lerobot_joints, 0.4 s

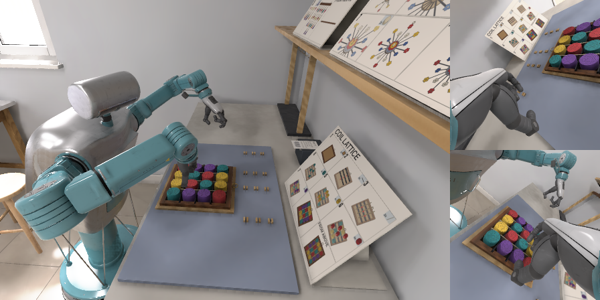R joints 147 51 -103 100 138 -71 -42, 520 -164 145, 0 1 -100, 2 100 1, 33, tips 16 14 109, 15 80 110, 6 43 74. L joints 141 63 -89 116 96 -75 29, 550 230 145, 0 0 -100, -89 45 0, 33, tips 15 -14 109, 15 -80 110, 6 -43 74. Torso joints 72. Base. Camera 690 -771 616, -8 86 -51, 100 10 1
{"right_j1.pos": 147.0, "right_j2.pos": 50.8, "right_j3.pos": -103.3, "right_j4.pos": 100.1, "right_j5.pos": 138.2, "right_j6.pos": -71.5, "right_j7.pos": -42.2, "right_grip.pos": 34, "right_thumb_x.pos": 15.9, "right_thumb_y.pos": 13.9, "right_thumb_z.pos": 108.8, "right_index_x.pos": 15.3, "right_index_y.pos": 80.1, "right_index_z.pos": 109.6, "right_middle_x.pos": 6.4, "right_middle_y.pos": 43.4, "right_middle_z.pos": 74.3, "left_j1.pos": 141.5, "left_j2.pos": 62.8, "left_j3.pos": -89.4, "left_j4.pos": 115.6, "left_j5.pos": 96.4, "left_j6.pos": -75.1, "left_j7.pos": 29.3, "left_grip.pos": 34, "left_thumb_x.pos": 15.4, "left_thumb_y.pos": -13.8, "left_thumb_z.pos": 109.0, "left_index_x.pos": 15.5, "left_index_y.pos": -79.6, "left_index_z.pos": 109.5, "left_middle_x.pos": 6.5, "left_middle_y.pos": -43.4, "left_middle_z.pos": 74.0, "t1.pos": 72.0, "forward.pos": 0.0, "left.pos": 0.0, "turn_left.pos": 0.0}

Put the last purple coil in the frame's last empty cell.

{"right_j1.pos": 151.1, "right_j2.pos": 61.2, "right_j3.pos": -105.6, "right_j4.pos": 104.6, "right_j5.pos": 125.5, "right_j6.pos": -68.3, "right_j7.pos": -20.9, "right_grip.pos": 35, "right_thumb_x.pos": 15.7, "right_thumb_y.pos": 14.1, "right_thumb_z.pos": 108.8, "right_index_x.pos": 15.1, "right_index_y.pos": 80.2, "right_index_z.pos": 109.6, "right_middle_x.pos": 6.5, "right_middle_y.pos": 43.4, "right_middle_z.pos": 74.5, "left_j1.pos": 141.6, "left_j2.pos": 62.8, "left_j3.pos": -89.3, "left_j4.pos": 115.6, "left_j5.pos": 96.4, "left_j6.pos": -75.2, "left_j7.pos": 29.3, "left_grip.pos": 34, "left_thumb_x.pos": 15.1, "left_thumb_y.pos": -14.3, "left_thumb_z.pos": 109.0, "left_index_x.pos": 15.4, "left_index_y.pos": -79.7, "left_index_z.pos": 109.5, "left_middle_x.pos": 6.5, "left_middle_y.pos": -43.6, "left_middle_z.pos": 73.5, "t1.pos": 71.4, "forward.pos": 0.0, "left.pos": 0.0, "turn_left.pos": 0.0}
